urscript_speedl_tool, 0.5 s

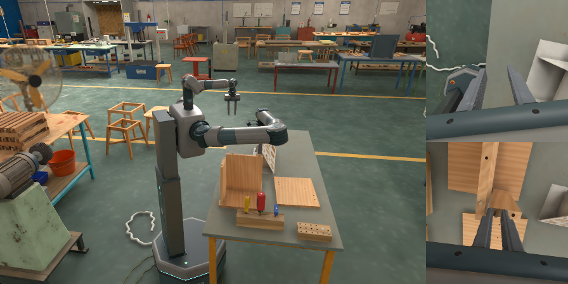R 298 904 1716, 0 100 0, 15 1 99, 16. L 149 875 2348, 0 100 0, 99 0 11, 42. Base. Camera 1220, -1 44 90, 100 1 0

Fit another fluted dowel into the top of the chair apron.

speedl(in_tool([0.002, -0.001, -0.033, 0.00, 0.00, 0.00]), a=5) # right
rq_move(223) # right
speedl(in_tool([0.000, -0.001, -0.001, 0.00, 0.00, 0.00]), a=5) # left
rq_move(172) # left
set_base([0.000, 0.000, 0.000])
